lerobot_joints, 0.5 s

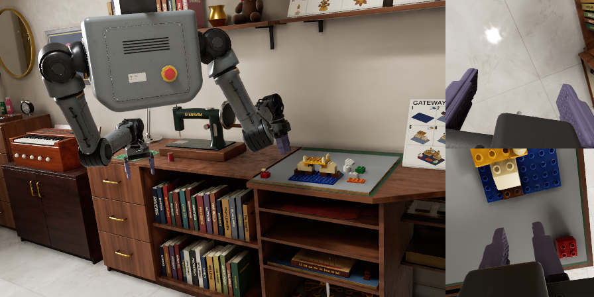R joints -14 17 36 105 29 -110 84, 228 -594 877, -19 -13 -97, -55 83 0, 30. L joints 15 -9 -29 79 -5 -97 35, 463 -11 829, 0 0 -100, 0 -100 0, 94. Torso joints 496. Base. Camera -1371 257 1367, 91 -33 -25, -36 -93 -9
{"right_j1.pos": -14.4, "right_j2.pos": 17.0, "right_j3.pos": 35.6, "right_j4.pos": 104.9, "right_j5.pos": 29.1, "right_j6.pos": -110.3, "right_j7.pos": 84.4, "right_grip.pos": 32, "left_j1.pos": 15.2, "left_j2.pos": -9.3, "left_j3.pos": -28.9, "left_j4.pos": 79.0, "left_j5.pos": -4.9, "left_j6.pos": -96.8, "left_j7.pos": 35.1, "left_grip.pos": 100, "t1.pos": 496.5, "forward.pos": 0.0, "left.pos": 0.0, "turn_left.pos": 0.0}

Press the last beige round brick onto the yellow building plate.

{"right_j1.pos": 0.0, "right_j2.pos": 30.5, "right_j3.pos": 2.2, "right_j4.pos": 84.1, "right_j5.pos": 26.8, "right_j6.pos": -114.0, "right_j7.pos": 112.4, "right_grip.pos": 32, "left_j1.pos": 15.2, "left_j2.pos": -9.3, "left_j3.pos": -28.9, "left_j4.pos": 79.1, "left_j5.pos": -4.9, "left_j6.pos": -96.9, "left_j7.pos": 35.1, "left_grip.pos": 100, "t1.pos": 496.4, "forward.pos": 0.0, "left.pos": -0.2, "turn_left.pos": 0.0}
